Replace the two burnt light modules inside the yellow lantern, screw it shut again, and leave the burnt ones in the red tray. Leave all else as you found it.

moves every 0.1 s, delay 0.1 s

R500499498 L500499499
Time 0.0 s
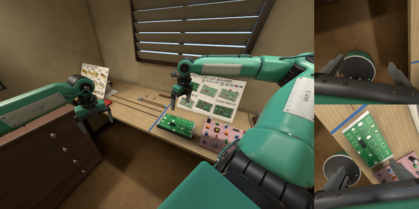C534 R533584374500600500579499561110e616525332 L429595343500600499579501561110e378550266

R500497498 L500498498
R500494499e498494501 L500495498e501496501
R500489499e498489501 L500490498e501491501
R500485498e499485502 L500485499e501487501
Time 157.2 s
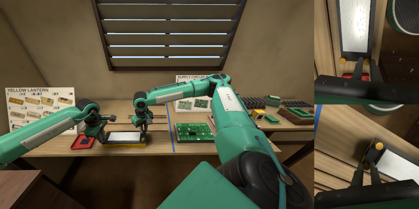C534 R481621358500600499416499446017e572551366 L426622343500600500479500402017e376569264

R500499499501560500500e496496500 L500499498501560501500
R500499498500560500500 L500499498500559500500
R500499498500559500500 L500499498500559500500
R500499499500559500500e498499501 L500499498500559501500
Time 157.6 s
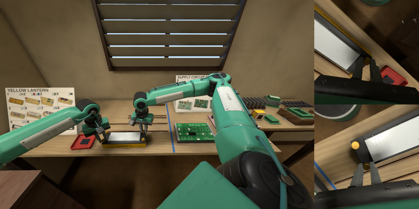C534 R481621358500600500405500533017e572550366 L426622343500600500410500455017e376567264

R500499499500560500500 L500499498500559501500
R500499499500560500500 L499499498500560500500
R500499499500560500500e497499500 L499499499500560500500
R500499498500560500500 L499499499500560501500
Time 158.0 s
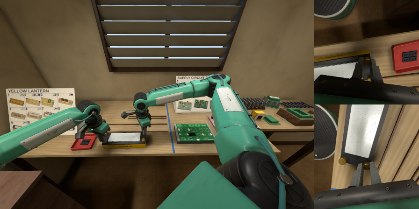C534 R481622358499600500466500594017e572551366 L426623343500600500409500542017e376567264

R500499498500559500500 L499499499500559501500
R500499499500559500500e497498500 L499499499500559501500
R500499499500560500500 L498499499501560500500
R500499499500560500500 L498499499501560500500
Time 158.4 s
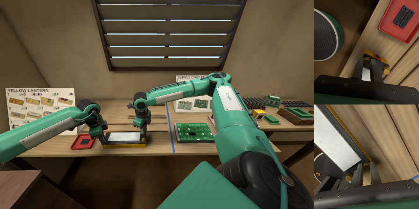C534 R481621358499600500552501585017e572549366 L426622342500600500476500597017e376565264

R500499499500559500500e497497500 L498499499500559501500
R500499499500559500500 L498499500500559501500
R500499499500560500500 L498499500501559501500
R500499499500560500500e499500501 L499499500501560501500
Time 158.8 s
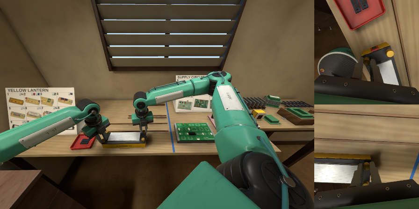C534 R481621359500600500599501513017e571548366 L426622343500600499561500579017e376565264

R500499499500560500500 L499499499501560500500
R500499499500560500500e497497500 L499499499500560500500
R500499499500560500500 L500499499500560501500
R500499499501555500510 L500499499500555501510
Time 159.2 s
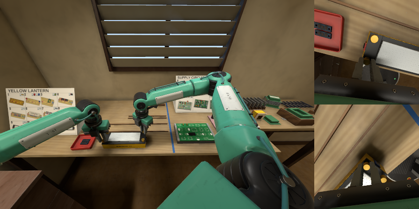C534 R481621358499600500571500430017e571548366 L426622343500600500600500501017e376564264

R500499499501535500508 L500499499500535500508
Re497496500
hold
R500498498500496500500 L500499498501496501500
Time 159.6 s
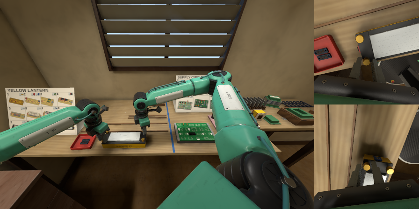C534 R481621358500600500536500407025e571547366 L426622343500600499592499460025e376564264

R500499498500475500500 L500499499501475500500
R500499499500453500500 L500499499500453500500
R500499499500443499500e498502501 L500499499500443500500
R500499499500441499500 L500499499500441500500
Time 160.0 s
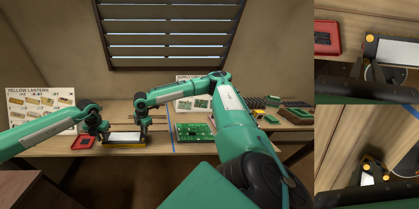C534 R481621358499600500575500433025e572547366 L426622343500600500600500506025e376564264

R500499499500440500500e498500500 L500499498500440499500
R500499499500440500500 L500499498500440499500
R500498499500440500500 L500499499500440500500
R500499498500440499500e497501501 L499499499500440500500
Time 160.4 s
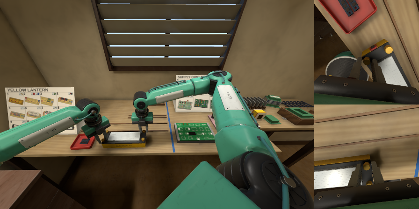C534 R481620358499600500598501518025e572547366 L426621342500600500557500582025e376565264

R500499499500441499500 L500499499500441500500
R499498499500441500500 L500499499501441500500
R500499499500441500500e500503501 L500499499501441500500
R500500499500440500500 L500498498500440499500
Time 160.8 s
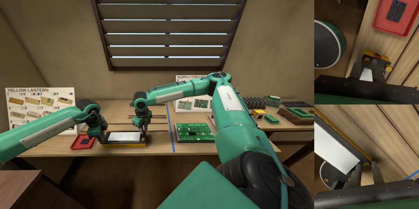C534 R481621359500600500548500588025e572549366 L426622343499600500472500596025e376565264

R500499498500440500500e497499500 L500499498500440499500
R500499499500440500500 L500500499500440500500
R499498499500440500500 L500499499500441500500
R500499499500441500500e497501501 L500498499500441500500
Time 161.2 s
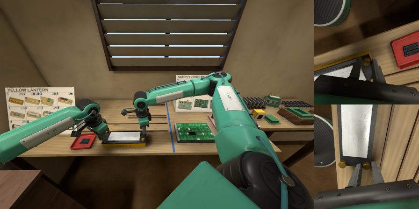C534 R481620359499600499461500592025e572549366 L426621343500600500407500537025e376566264

R500499499501441500500 L500499498500440500500
R500498499501441500500 L500499499501440500500
R500499498500440500500e498501500 L500500499501441500500
R500499498500441500500 L499499499500441499500e500501500
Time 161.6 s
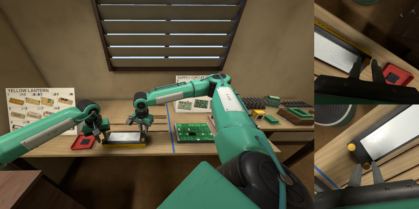C534 R481621358500600500404500527025e572550366 L426622343500600500413500450025e376568264

R500499499500441500500 L499499499500441499500
R500499499500440500500 L499498499500441500500
R500499499500440500500 L501499498500440500500
R500499499500441500500e499501501 L500499499500440500500
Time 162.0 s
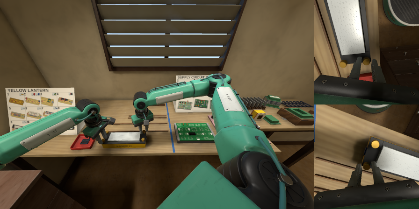C534 R481621358500600499419499442025e572550366 L426622343500600500484500401025e376568264

R500499499500441500500 L500499499500440499500
R499499499500444500500 L500499498500444499500
R500499498500465500500e498500500 L500500498500465500500
R500499498500488500500 L500499499500488500500
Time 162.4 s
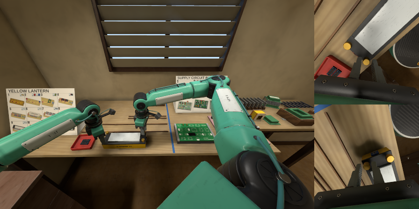C534 R481622359500600499488499401025e572552367 L426623342500600500562500422025e376570264

hold
hold
R500499499501500500489 L499499499500500500489
hold
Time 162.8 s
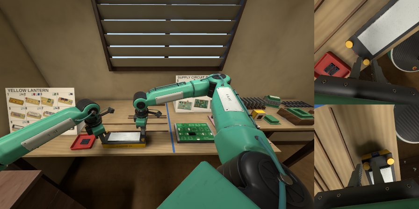C534 R481621358500600500492500400023e572551366 L426622343500600500565500424022e376570264

R500499499500500500500
hold
R500499499500504500496 L500499498500505500497
R500499499500525500500 L500499498500525500497
R500499499500547500500e498498500 L500499498500547500497
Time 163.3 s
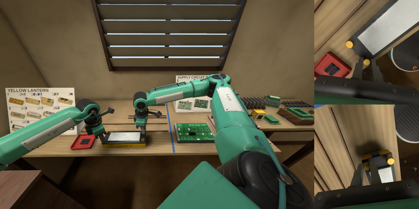C534 R481621358500600500490500401017e572551366 L426622343500600500563500423016e376570264

R500499499500558500500 L500499498500558500497
R500499499501560500500 L500500498500560501500
R500499499501559500500e498501501 L500500498501559501500
R500499499500559500500 L500499498500559500500
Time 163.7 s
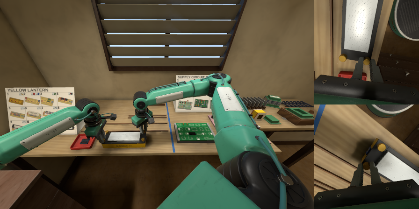C534 R481621358500600500422500438017e572550366 L426621343500600500490500401016e376568264

R500499499500560500500e496496500 L500499498500560500500
R500499499500560500500 L500500499500560501500
R500499499501560500500 L500499499500560501500
R500499499501559500500e498501501 L500499498500559500500
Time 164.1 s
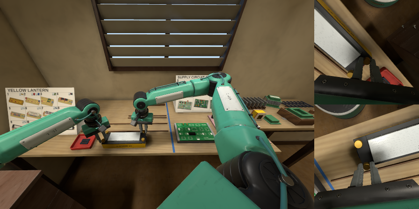C534 R481621358499600499402500522017e572549366 L426621343500600500416500446016e376567264

R500499499500559500500 L500499498500560500500
R500499499500559500500e497496500 L500500498500560500500
R501499499500560500500 L500500499500560500500
R500499499500560500500 L500499499500559500500
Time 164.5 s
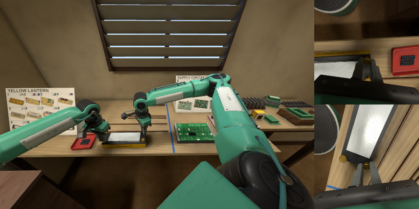C534 R481621358499600500456500590017e572549366 L426622343500600500405500532016e376566264

R500499499500559500500e499500501 L500499499501559500500
R500499499500560500500 L499500499501560500500
R500499499500560500500e496496500 L499500499500559500500
R500499499500559500500 L499499499500559501500
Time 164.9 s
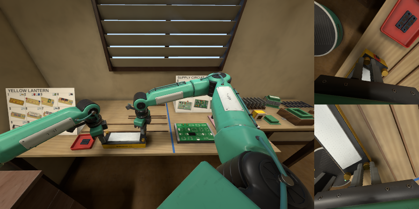C534 R481622359500600500543500590017e572550366 L426622343500600500466500594016e376566264

R501499499500559500500 L499499499501559501500
R501499499500559500500e497499500 L499500499501559500500
R500499499500559500500 L499500499500559500500
R500499499500560500500 L499500499500560501500
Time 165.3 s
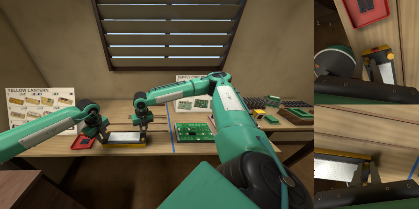C534 R481621358500600500597500523017e571548366 L426622343500600500552500586016e376565264

R500499499500560500500e498498500 L500499499501560501500
R500499499500560500500 L500499499501559501500
R500499499501559500500 L500499499500559500500
R500499499501555500510e499499501 L500500499500556500510
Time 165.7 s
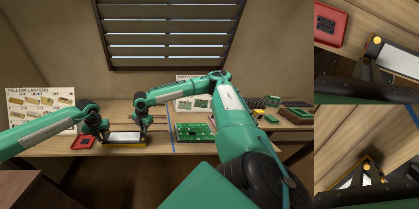C534 R481621359500600499579500438017e571547366 L426621343500600500599500513016e376564264

R500499499500535500508 L500499499500535501508
R500499499500513500500 L500499499500512501500
L500500499500502500500
R500499498501495500500 L500499499501496499500
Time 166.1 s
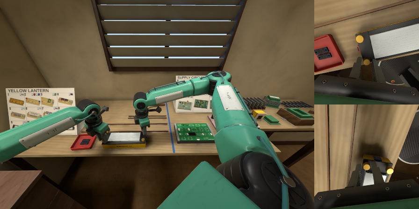C534 R481622359500600499536500407025e571548366 L426622343500600500592500461024e376564264

R500499498500474500500 L500499499500475500500
R500498499500453500500e498500500 L500499498500453500500
R500499499500443500500 L500499499500442500500
R500499498500440500500 L500499499500440499500
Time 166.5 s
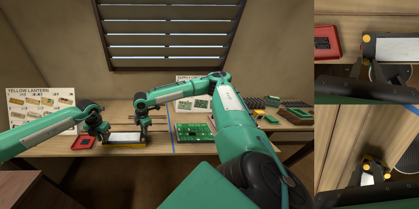C534 R481621358500600500567500426025e571548366 L426622343500600500600500495024e376564264

R500499499500440500500e498502501 L500499499500441499500
R500499499500441500500 L500499498500441500500
R500499499500441500500e497499500 L499498498500440500500
R500499499500440499500 L500499499500440500500
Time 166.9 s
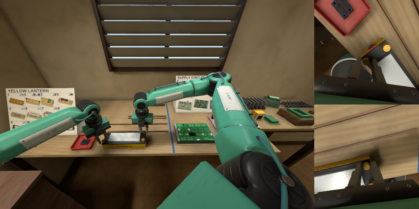C534 R481622358499600500600501506025e572549366 L426623343500600500566500575024e376565264

R499498499500440500500 L500499499500441500500
R500499498500440500500e498503501 L500498499500440500500
R500499499500441500500 L500499499501440500500
R500499499500441500500e497499500 L500499499501441500500
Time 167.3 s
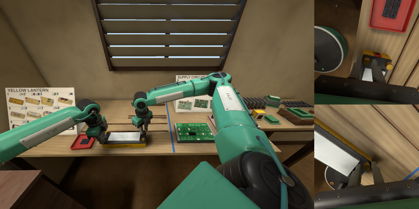C534 R481621358500600500557501582025e572549366 L426622342500600499482501598024e376566264

R500499499500440500500 L500500498500441499500e500501500
R499498498500440500500 L499499498500440499500
R500498498500441500500 L499498499500440500500
R500500499501441500500 L500499499500440500500
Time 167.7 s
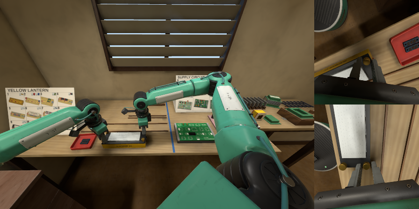C534 R481621358500600499472501596025e572549366 L426622343500600500412500548024e376565264

R500499499501440500500e499502501 L500499499500441500500
R500499499500440500500 L500499498500441500500
R500499499500440500500e497499500 L500499498500440500500
R500500499500441500500 L500500499500440499500
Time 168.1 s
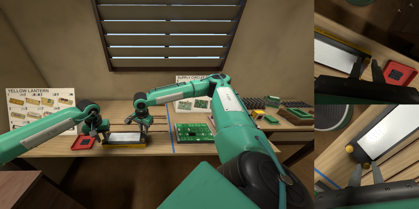C534 R481622358500600500407500538025e572551366 L426622343500600500408500461024e376567264

R500498498500441500500 L500499499500441499500
R500498499500440500500e498500500 L500499499500440500500
R500499499500440500500 L500499499500440500500
R500499499500440500500 L500499499500441500500
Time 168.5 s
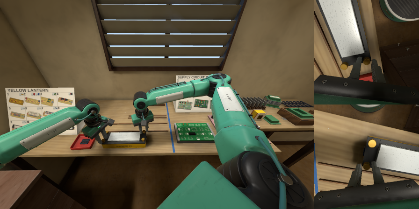C534 R481621358500600499413499451025e572550366 L426621343500600500473500404024e376567264

R500499499500441500500e498502501 L500498499500441500500
R500499499500445500500 L500499499500444500500
R499499498500466500500 L500499498500465500500
R500499498500487500500 L500500498
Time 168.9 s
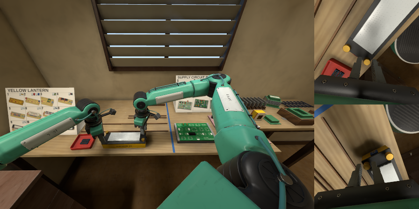C534 R481621358500600500481500402025e572551366 L426622343500600500557500418024e376569264

hold
R500499499
R500499499501501500489 L500499499500500500489
hold
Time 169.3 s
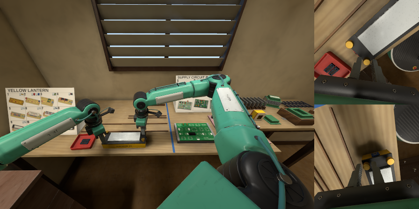C534 R481621358500600499492499400025e572551366 L426622343500600500565500424024e376569264

R499499499500500500500
hold
R499499499500504500500 L500499499500504500500
R500499499500525500496e497497500 L500499499500525500497
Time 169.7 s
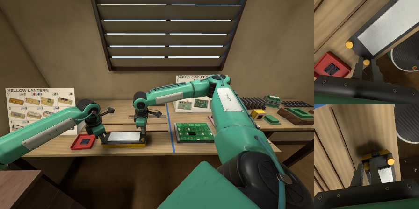C534 R481621358500600500492500400017e572551367 L426622343500600500565500424016e376569264

R500499499500547500500 L500499499500547500497
R500499499501558500500 L500499499501558500497
R500499499501559500500e498499501 L500499499501559500497
R500499499501559500500 L500499499500560500500
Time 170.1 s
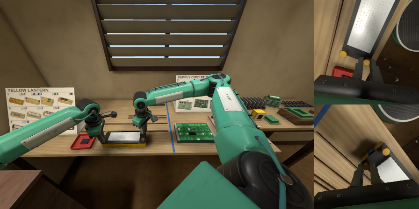C534 R481621358500600499438500422016e572551366 L426622343500600500512500401016e376568264

R500499499501560500500 L500499499500560500500
R500499499501560500500e498498500 L500499499501559501500
R500499499500559500500 L500499499501559501500
R500499499500559500500 L500499499500560500500
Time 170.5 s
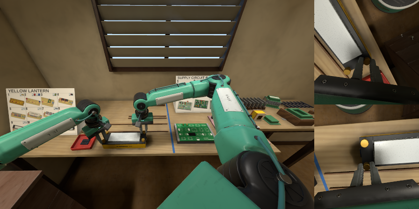C534 R481622358500600500400500499016e572551366 L426622343500600500430500428016e376567264

R500499499500560500500e497497500 L500499499500560500500
R501499499500560500500 L500499498500560500500
R501499499500559500500 L500499498500559500500
R501499499500560500500e498500501 L500499499500559500497
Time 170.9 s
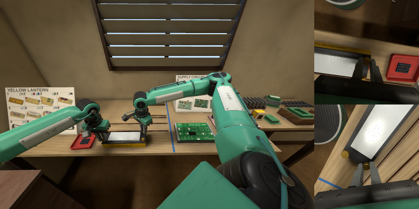C534 R481620358499600500437500578016e572549366 L426621343500600500400500510016e376566264

R501499499500560499500 L500499499501560500497
R500499499500559499500e497498501 L500499498501560500500
R500499498501560500500 L499499498500560501500
R500499498501560500500e497497500 L499499498500559501500
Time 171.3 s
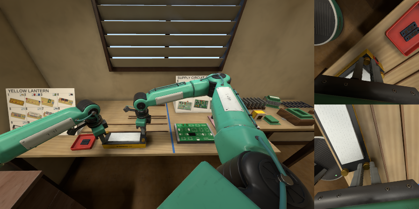C534 R481622358500600499521501598016e572550366 L426622343500600500446500584016e376566264

R500499498500559500500 L500499498500559500500
R500499498500560500500 L500499498500560500500
R500499499500560500500e498499500 L500499498500559500500
R500499499500559500500 L500499498500559501500
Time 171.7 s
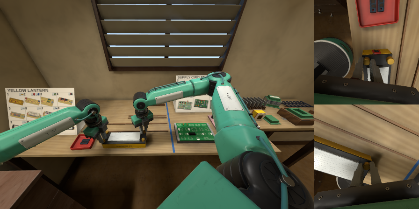C534 R481621358500600500590500544016e571549366 L426622343500600500532500595016e376565264

R500499499500559500500 L500499498500560501500
R500499499501560500500e498499501 L500499498500560500500
R500499499501560500500 L500499498500560500500
R500499498501560500500e497496500 L499499498500560501500
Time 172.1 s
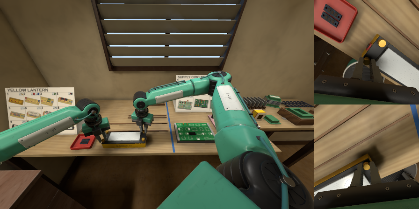C534 R481621358500600499591500458016e571548366 L426622343500600500594500535016e376564264

R500499499501555501510 L499499499500555501510
R500499499500534500508 L499499499500534500508
R500499499500512500500 L500499499500512500500
hold
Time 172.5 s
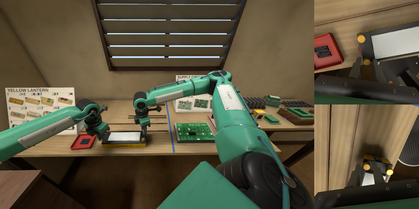C534 R481621359500600500538500408025e571547366 L426622343500600500593500462025e376564264

R500499498500496500500 L500499498500496500500
R500499498500475500500 L500499498500475500500
R500499499500453500500e499501501 L500499499500453500500
R500499499500443500500 L500499499500442500500
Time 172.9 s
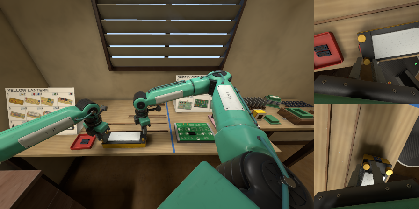C534 R481621358500600500550500414024e571548366 L426622342500600500597500475024e376564264

R500498499500441500500e497499500 L500499499500441500500
R500499499500440500500 L500500499500441500500
R499498499500440500500 L500499499500440499500
R500499498500440500500e498502501 L500498499501440499500
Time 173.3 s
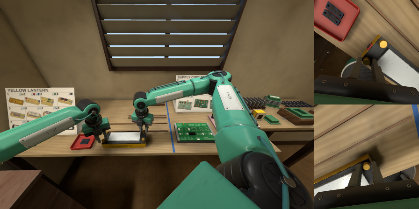C534 R481621358500600500599500484024e572547366 L426622343500600500581501559024e376564264

R500499499500440500500 L500499498500440500500
R500499499500441500500 L499499498500441500500
R500499499500441500500e497500500 L500499499500441500500
R499499499500440500500 L500499499500440500500
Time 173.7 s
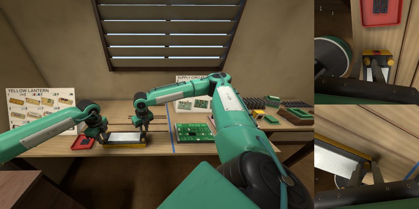C534 R481622358500600500574501567024e572550366 L426622342500600500505500600024e376565264

R499498498500441500500 L500499499500441500500
R500499498500441500500e498502501 L499498499501441500500
R500500499501440500500 L500499499501440500500
R500499499501440500500 L500499498500440499500
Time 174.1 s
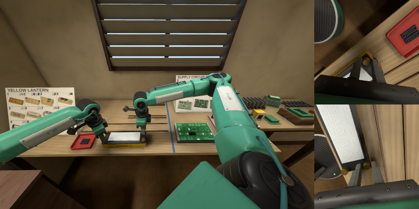C534 R481621358500600499494501600024e572549366 L426622343500600500425500566024e376566264

R500499499500440500500e497499500 L500500498500440499500
R500499499500440499500 L500499499500440500500
R500498499500441500500 L500499499500441500500
R500499499500441500500 L500499499500441500500
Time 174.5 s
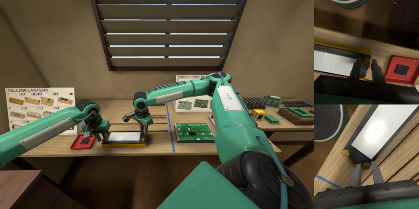C534 R481621358500600500418500557024e572549366 L426622343500600500402500482024e376567264

R500499499500441500500e499501501 L500499499500440500500
R500499498500440500500 L500499499500440500500
R500499498500440500500e498499500 L500499498500441499500
R500499499500440500500 L500499498500441499500e500503500
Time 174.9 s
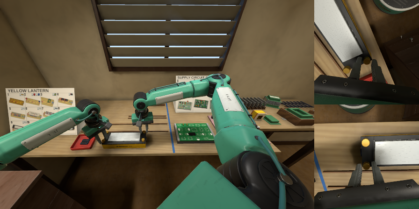C534 R481622358500600500404500472024e572551366 L426622343500600500452500412024e376569264

R499498499500441500500 L499499499500441500500
R500498499500441500500 L499498499500440500500
R501500499500445500500 L500500498500444500500
R500499499500465500500 L500499499500465500500
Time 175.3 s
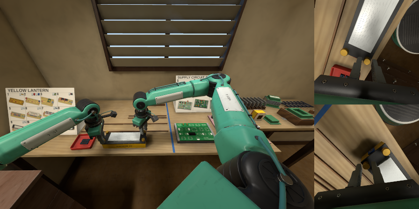C534 R481621358500600500462500408024e572551366 L426622343500600500539500408024e376569264

hold
R499499498500498500500
L500499498500500500500
R500499499
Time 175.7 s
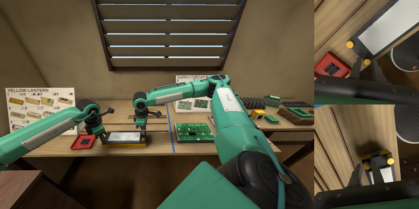C534 R481621358500600500492500400024e572552367 L426622343500600500565500424024e376569264

Re498496500 L500499499
hold
hold
R500499499500500500490 L500499499500500500490
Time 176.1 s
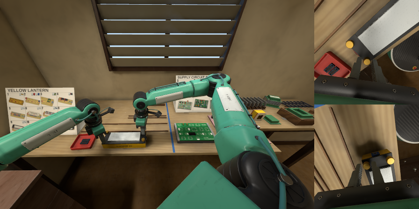C534 R481621358500600500492500400024e572550366 L426622343500600500565500424024e376569264

hold
hold
R500499499500500500496 L500499499500500500496
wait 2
R500499499501504500500 L500499499501504500500
